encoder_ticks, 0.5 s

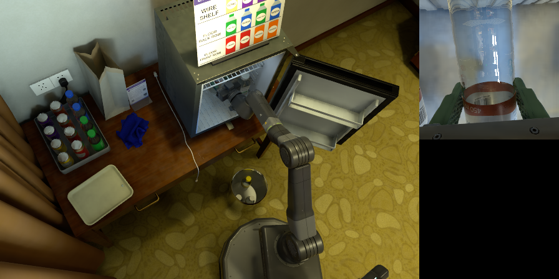R joints -16 52 56 122 21 -126, 830 331 919, 82 56 -10, -56 83 0, 59. Torso joints 270. Base. Camera -70 536 2343, 38 -10 -92, -6 -99 9
1863,2639,2684,3440,2288,617,59,270,0,0,2048

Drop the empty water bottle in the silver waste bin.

1880,2506,2974,3650,2406,375,57,270,0,0,2048
